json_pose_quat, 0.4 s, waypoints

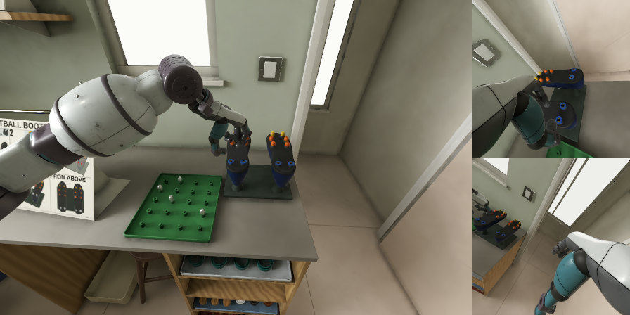R 469 -433 469, 0 0 -100, 100 0 0, 119, tips 21 -14 152, 30 130 154, 6 130 155. L 716 47 196, 0 0 -100, -66 75 0, 19, tips 24 -31 133, 25 -86 135, 9 -54 93. Base. Head 3 36. Camera 243 5 514, 81 4 -59, 5 -100 0
{"right": {"position": [0.469, -0.433, 0.469], "rotation": [0.002, 0.707, 0.707, 0.000], "gripper": 0.119, "thumb": [0.021, -0.014, 0.152], "index": [0.030, 0.130, 0.154], "middle": [0.006, 0.130, 0.155]}, "left": {"position": [0.716, 0.047, 0.196], "rotation": [0.000, -0.353, 0.936, 0.000], "gripper": 0.019, "thumb": [0.024, -0.031, 0.133], "index": [0.025, -0.086, 0.135], "middle": [0.009, -0.054, 0.093]}, "base": [0.000, 0.000, 0.000], "head": [0.053, 0.628]}

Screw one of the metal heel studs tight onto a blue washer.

{"left": {"position": [0.717, 0.046, 0.198], "gripper": 0.023, "thumb": [0.025, -0.028, 0.137], "index": [0.024, -0.091, 0.141], "middle": [0.009, -0.054, 0.092]}}
